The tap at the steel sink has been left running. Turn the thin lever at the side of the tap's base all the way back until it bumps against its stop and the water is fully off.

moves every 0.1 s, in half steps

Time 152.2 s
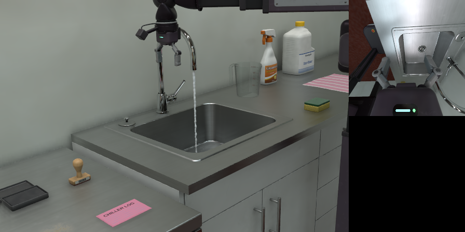C518 R493567580500600500432500573070e518519575

R500500500500500500460
R510500516499502502460
R524500543497504503460
R540500568495506506460
R551498583495508509460
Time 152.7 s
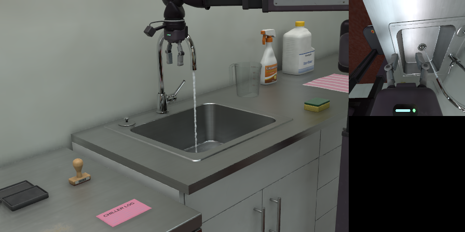C518 R499567591497600497434500575031e523519583

R559498586495508509461
R562498586497508507500
R562498586497510507500
R562498586497510507500
R561498583494508508500
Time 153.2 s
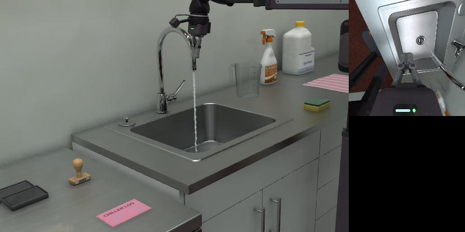C518 R516567615488599493441499581000e542519603

R563498584494508508500
R562498586497510507500
R558498588497510507500
R552496588497508507500
R545496593497508507500
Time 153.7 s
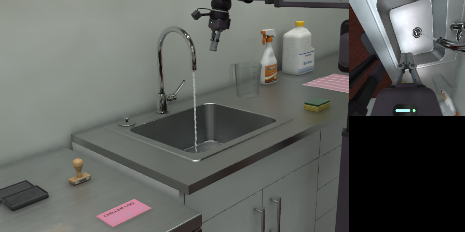C518 R531566636480598490447498585000e559519624

R533496599495510506500
R522496603494510508500
R504496603497508507500
R488496604497508507500
R471494603495510509500
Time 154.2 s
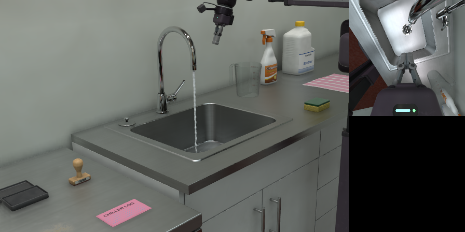C518 R534565667471595487455499590000e564519651

R459494598494510508500
R458496584495508506500
R464496564498506506500
R475496537
R490498512
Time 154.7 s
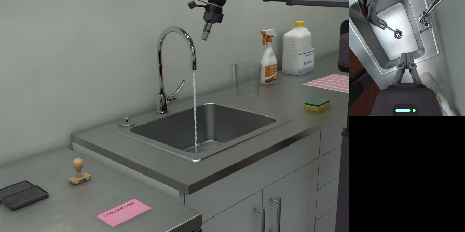C518 R526564685466593485461500592000e557519671

hold
hold
hold
hold
hold
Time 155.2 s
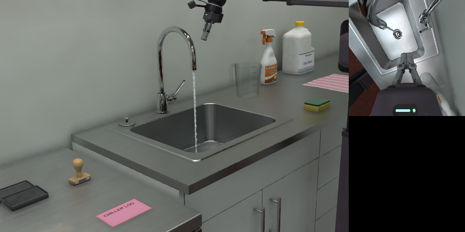C518 R526564685466593485461500592000e557519671

R498500499
hold
hold
hold
R500502500
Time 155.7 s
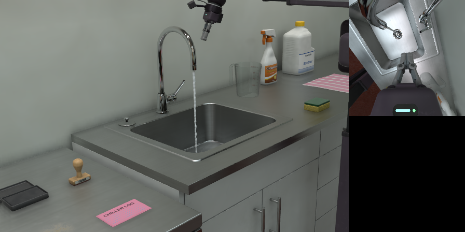C518 R526564685466593486461500592000e557519671

R500510500e500510500
R498520499e500520500
R498530499e500530500
R500538500e500538500
R500546500e500542500
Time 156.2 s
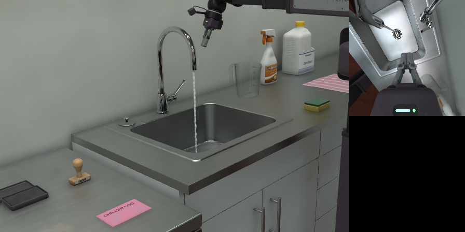C518 R526571685466593486461500592000e557525671

R500554500e496544499
R498556499e496544499
R500556500e498544499
R500554500e500544500
R500556500e500544500
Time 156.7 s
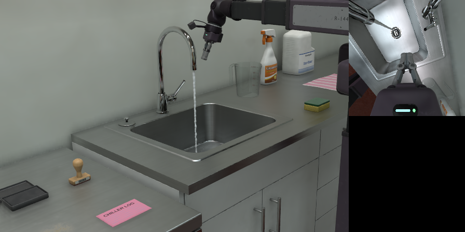C518 R525584685467593486461500592000e557537671

R500556500e500544500
R500554500e500544500
R500554500e500544500
R500554500e500544500
R500554500e500544500
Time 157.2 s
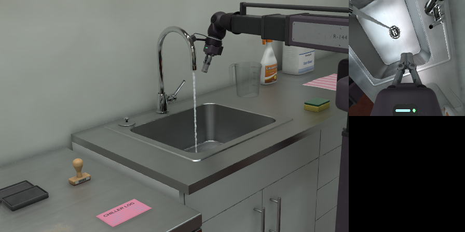C518 R526597685467593486461500592000e557550671

R498556499e498544499
R498554499e500544500
R500554500e500544500
R501554498e500544500
R501554498e500544500
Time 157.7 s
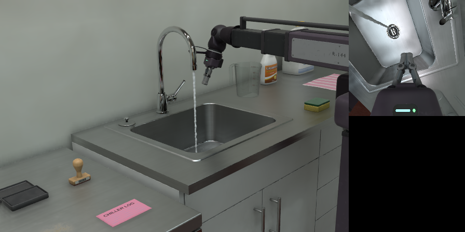C518 R526609684467593486461500592000e557562671

R500554500e500544500
R500554500e499544502
R500550500e500544500
R498544499e503544503
R498534499e503536503
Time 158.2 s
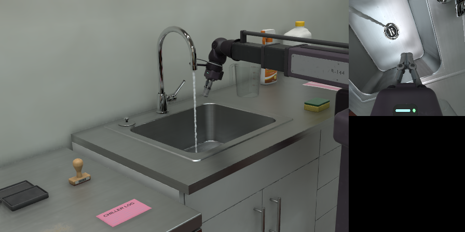C518 R525621685466593486461500592000e557575671

R500520500e502520501
hold
hold
hold
hold
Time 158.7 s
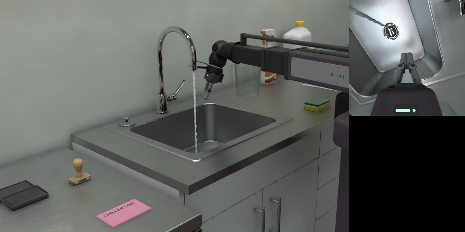C518 R526623685466593485461500592000e557577671

R459492503496508512500
R420484510492514522500
R407480523490516525500
R418478534490516525500
R434476540491504524500
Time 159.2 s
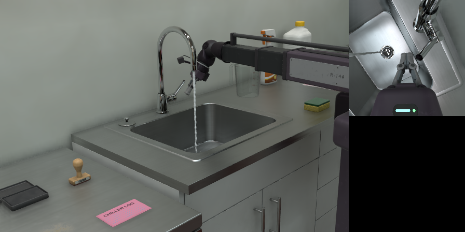C518 R506618690447583484471501596000e548577677

R453478539492490522500
R464478535494484521500
R466478532494482521500
R468482530495484516500
R473486527496486512500
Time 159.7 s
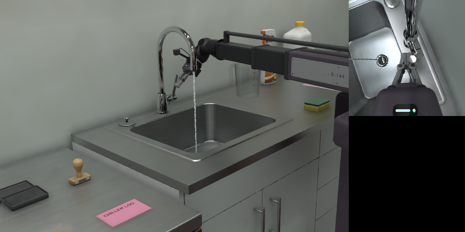C518 R498613699437572471458500591000e544577691

R477492522497492507500
R481496518497496503500
R485498516
R486500514
hold
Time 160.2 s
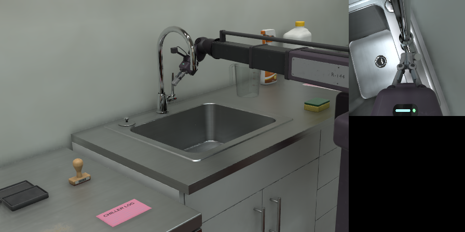C518 R495612701438571467454502589000e540578697

hold
hold
R510502490
R536502468503502503540
R565500445502500501540
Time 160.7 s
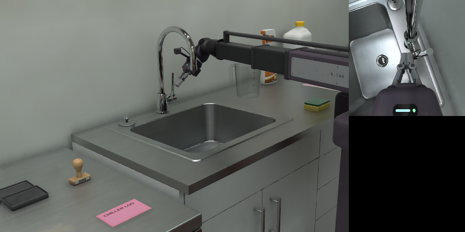C518 R500612697437571468455500589000e544577693

R581498435500500500540
R584500437500500500540
R583502441500500500540
R573500448500500500540
R558500460500500500529
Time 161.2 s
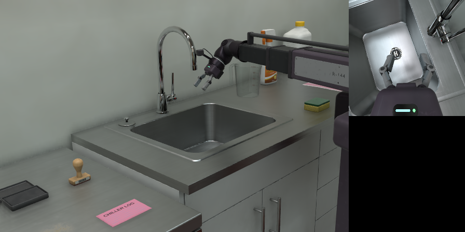C518 R521612681436570468455500590061e565577676

R530502478
hold
hold
hold
hold
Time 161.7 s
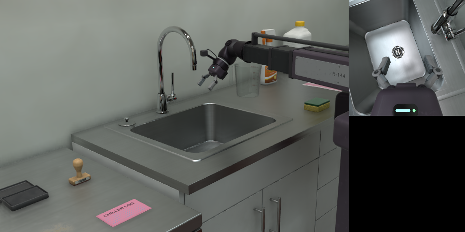C518 R524612680437571468455500589070e568577674

hold
hold
hold
hold
hold
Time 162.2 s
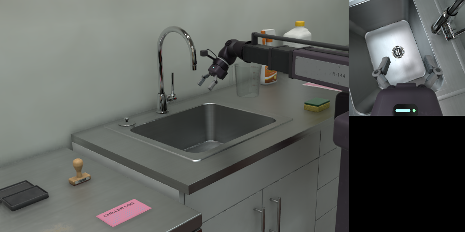C518 R524612680437571468455500589070e568577674

hold
hold
hold
hold
hold
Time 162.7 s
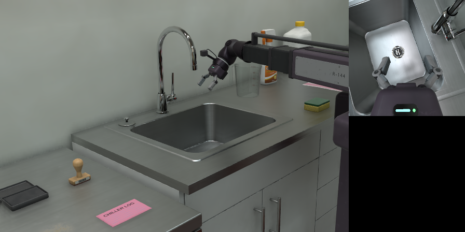C518 R524612680437571468455500589070e568577674

done
